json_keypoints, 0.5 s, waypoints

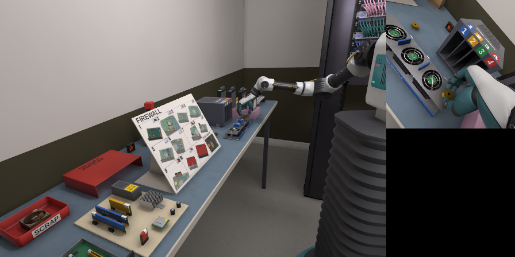R 483 -539 54, 0 0 -100, 100 3 0, 18, tips 16 31 124, 23 65 125, 6 64 124, -10 40 60, -21 40 55. Base. Camera 563 854 479, 17 -92 -34, -99 -16 -6
{"arm": {"points": [482.6, -538.9, 173.7, 463.3, -539.2, 53.7, 501.8, -538.1, 53.7], "thumb": [15.7, 30.7, 123.6], "index": [23.3, 64.6, 125.2], "middle": [6.3, 63.8, 124.4], "ring": [-9.6, 39.8, 60.5], "little": [-21.2, 39.7, 54.9]}, "base": [0.0, 0.0, 0.000]}

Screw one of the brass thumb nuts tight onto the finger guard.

{"arm": {"points": [483.2, -539.0, 174.9, 476.1, -529.0, 54.9, 490.1, -547.8, 54.9], "thumb": [17.3, 49.7, 117.0], "index": [21.7, 54.5, 122.3], "middle": [6.0, 56.7, 121.7], "ring": [-9.6, 41.0, 57.1], "little": [-21.3, 41.1, 52.5]}, "base": [-0.1, 0.0, 0.000]}
